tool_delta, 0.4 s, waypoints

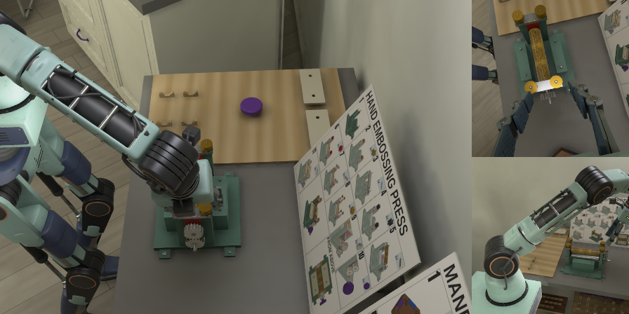R -107 856 623, 3 92 40, 100 -5 5, 68. Base. Camera 1046, -3 76 65, 100 3 0

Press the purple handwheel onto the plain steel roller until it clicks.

R624541561489453480506 B500500500
